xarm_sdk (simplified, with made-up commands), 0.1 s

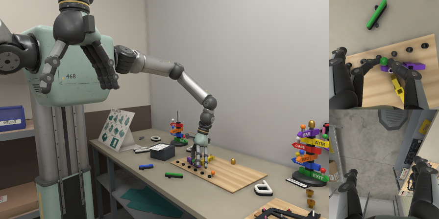R 444 -195 486, 0 0 -100, 0 100 0, 126, tips 0 -75 145, 23 74 147, 0 74 147, -23 74 147. L 302 495 63, -20 -27 -94, -82 58 0, 13, tips 0 16 143, 23 -88 140, 0 -14 146, -23 -89 139. Base. Camera 880 -448 485, -63 77 -13, 78 63 -4
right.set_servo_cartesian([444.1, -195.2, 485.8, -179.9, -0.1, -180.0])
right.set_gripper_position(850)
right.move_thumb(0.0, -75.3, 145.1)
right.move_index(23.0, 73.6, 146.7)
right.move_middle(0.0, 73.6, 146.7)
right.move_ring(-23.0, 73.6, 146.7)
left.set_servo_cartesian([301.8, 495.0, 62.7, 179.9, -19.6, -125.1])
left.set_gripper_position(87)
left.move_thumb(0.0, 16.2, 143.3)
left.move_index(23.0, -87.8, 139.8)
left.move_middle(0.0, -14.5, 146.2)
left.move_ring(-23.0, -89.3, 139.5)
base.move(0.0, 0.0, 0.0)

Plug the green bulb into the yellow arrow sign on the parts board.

right.set_servo_cartesian([443.7, -195.4, 486.0, -180.0, 0.0, -180.0])
left.set_servo_cartesian([297.5, 509.4, 91.7, 180.3, -19.9, -123.8])
left.set_gripper_position(0)
left.move_thumb(0.0, -13.9, 125.7)
left.move_index(23.0, -80.8, 143.8)
left.move_middle(0.0, 31.4, 111.6)
left.move_ring(-23.0, -84.3, 142.5)
